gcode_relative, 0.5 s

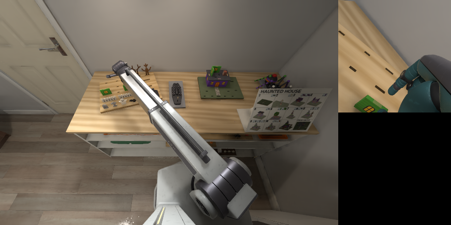R 743 501 115, 0 -1 -100, 96 28 0, 7, tips 21 27 122, 21 68 123, 5 29 74, -8 26 70, -17 29 63. Base. Head 0 57. Camera 24 173 799, 54 0 -84, 0 -100 0

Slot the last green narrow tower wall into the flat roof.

G91 G1 X-0.6 Y3.3 Z-10.1 A-0.1 B-0.1 C0.5 S7.0
